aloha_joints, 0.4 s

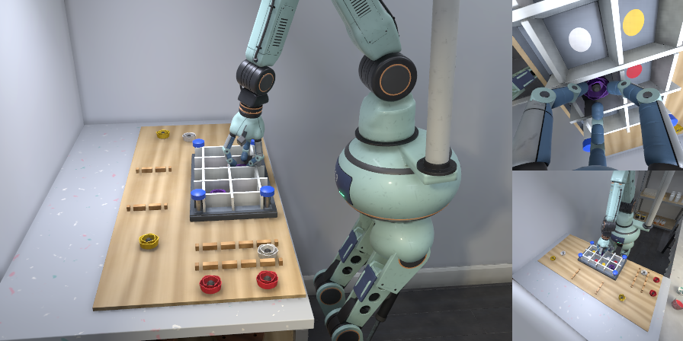R joints -2 19 137 -39 13 85, 354 -25 66, 13 -14 -98, 69 -70 19, 30, tips 0 -24 146, 20 12 146, -20 11 146. Torso joints 300. Base. Camera 453 1255 685, -9 -89 -45, -99 11 0
[-0.028, 0.338, 2.385, -0.674, 0.232, 1.476, 0.21, 0.000, -0.024, 0.146, 0.020, 0.012, 0.146, -0.020, 0.011, 0.146, 0.300, 0.000, 0.000, 0.000]

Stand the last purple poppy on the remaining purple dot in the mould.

[-0.025, 0.333, 2.383, -0.652, 0.237, 1.450, 0.27, 0.000, -0.028, 0.147, 0.025, 0.014, 0.147, -0.025, 0.014, 0.147, 0.300, 0.000, 0.000, 0.000]
